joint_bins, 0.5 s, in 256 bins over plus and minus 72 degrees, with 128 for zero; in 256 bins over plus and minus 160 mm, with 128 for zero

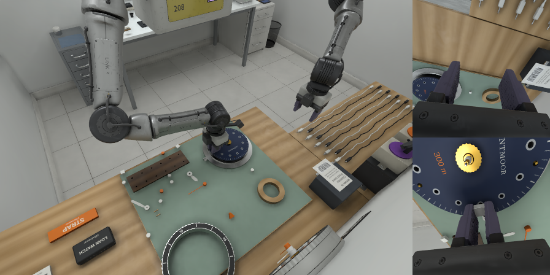R joints 35 29 -84 106 38 -83 -12, 324 -78 69, 0 0 -100, 100 -1 0, 14. L joints 73 49 -105 107 70 -68 -22, 451 248 191, 0 1 -100, 100 9 0, 60. Torso joints 568. Base. Camera 736 -409 756, -52 37 -77, 56 83 2

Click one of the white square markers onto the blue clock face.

127 128 128 126 128 130 127 1 128 128 128 128 128 128 128 163 128 128 128 128
